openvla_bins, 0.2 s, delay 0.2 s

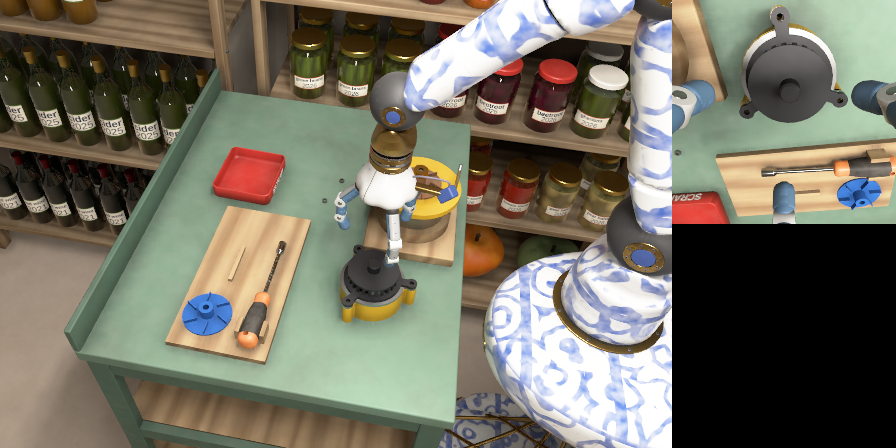R 70 12 962, -4 67 74, -75 47 -47, 99, tips 0 -58 147, 49 28 146, -50 29 147. Base. Camera 879, 3 -68 -73

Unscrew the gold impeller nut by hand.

133 119 134 125 173 176 127 128 132 128 124 125 128 133 125 128 128 128 128
